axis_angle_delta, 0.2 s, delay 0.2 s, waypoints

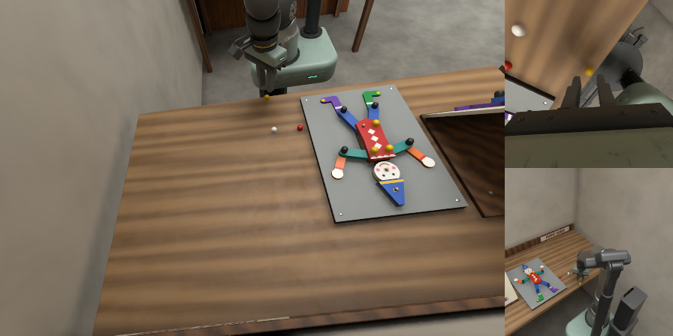R 304 -74 57, 0 0 -100, -78 -62 0, 25. Camera 853 -127 517, -51 -3 -86, 10 99 -9

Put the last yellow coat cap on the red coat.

position: 0.0 0.0 -1.7; rotation: 0.10 0.02 -0.99 0.2; gripper: 3.2
